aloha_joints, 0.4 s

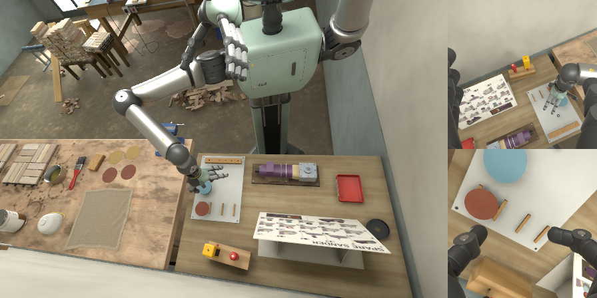R joints 111 70 -123 120 -74 1 19, 414 -371 167, -1 3 -100, -47 88 3, 62, tips 0 -47 145, 23 102 129, 0 32 133, -23 103 129. L joints 163 -1 -82 80 -78 24 -120, 388 -189 774, 69 -39 -61, -58 -80 -15, 126, tips 0 76 145, 23 -74 147, 0 -74 147, -23 -74 147. Torso joints 860. Base. Camera 778 -112 1087, -50 -15 -85, 5 98 -21
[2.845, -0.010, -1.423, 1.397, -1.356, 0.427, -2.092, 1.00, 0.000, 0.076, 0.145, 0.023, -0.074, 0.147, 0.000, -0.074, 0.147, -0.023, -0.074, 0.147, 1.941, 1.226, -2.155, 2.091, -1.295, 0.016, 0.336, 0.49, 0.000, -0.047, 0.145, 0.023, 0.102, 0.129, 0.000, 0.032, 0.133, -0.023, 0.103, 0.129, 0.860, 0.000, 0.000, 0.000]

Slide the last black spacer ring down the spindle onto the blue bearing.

[2.844, -0.010, -1.425, 1.395, -1.356, 0.427, -2.094, 1.00, 0.000, 0.076, 0.145, 0.023, -0.074, 0.147, 0.000, -0.074, 0.147, -0.023, -0.074, 0.147, 1.748, 1.331, -2.201, 2.280, -1.163, -0.229, 0.673, 0.31, 0.000, -0.032, 0.129, 0.023, 0.102, 0.129, 0.000, 0.022, 0.130, -0.023, 0.102, 0.130, 0.860, 0.000, 0.000, 0.000]
